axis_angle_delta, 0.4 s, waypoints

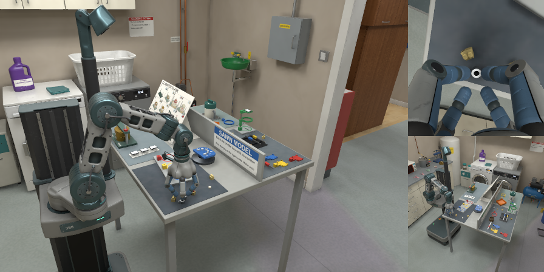R 235 413 935, 0 0 -100, 37 93 0, 29, tips 0 -24 157, 24 0 157, 0 24 157, -24 0 157. Base. Camera 1128 20 1667, -79 43 -44, 47 88 3

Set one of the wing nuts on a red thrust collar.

position: 0.0 0.1 -1.4; rotation: 0.13 0.68 0.72 0.7; gripper: 3.2; thumb: 0.0 -0.1 0.0; index: 0.1 0.0 0.0; middle: 0.0 0.1 0.0; ring: -0.1 0.0 0.0
base: 0.0 0.0 0.0
